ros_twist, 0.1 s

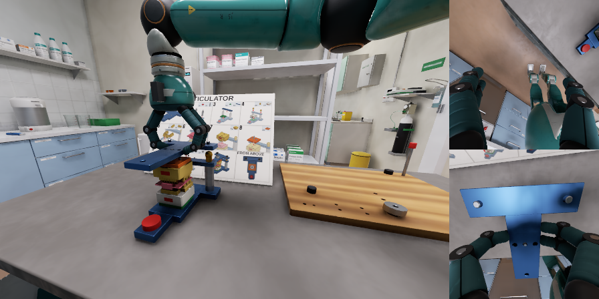R 516 -71 123, -1 -2 -100, -64 -77 2, 43, tips 0 -30 129, 12 30 131, -12 30 131. L 398 228 232, 0 0 -100, 0 -100 0, 126, tips 0 75 145, 12 -74 147, -12 -74 147. Base. Head -24 14. Camera 193 -38 207, 88 -39 -25, -41 -91 0

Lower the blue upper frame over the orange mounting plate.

right_twist: {linear: {x: 0.003, y: -0.001, z: -0.022}, angular: {x: 0.00, y: 0.00, z: 0.00}}
right_gripper: {position: 0.028}
right_thumb: {thumb_x: 0.000, thumb_y: 0.000, thumb_z: 0.000}
right_index: {index_x: 0.000, index_y: 0.000, index_z: 0.000}
right_middle: {middle_x: 0.000, middle_y: 0.000, middle_z: 0.000}
left_twist: {linear: {x: 0.000, y: 0.000, z: 0.000}, angular: {x: 0.00, y: 0.00, z: 0.00}}
left_gripper: {position: 0.126}
left_thumb: {thumb_x: 0.000, thumb_y: 0.000, thumb_z: 0.000}
left_index: {index_x: 0.000, index_y: 0.000, index_z: 0.000}
left_middle: {middle_x: 0.000, middle_y: 0.000, middle_z: 0.000}
cmd_vel: {linear: {x: 0.000, y: 0.000}, angular: {z: 0.00}}
head: {pan: 0.00, tilt: 0.00}
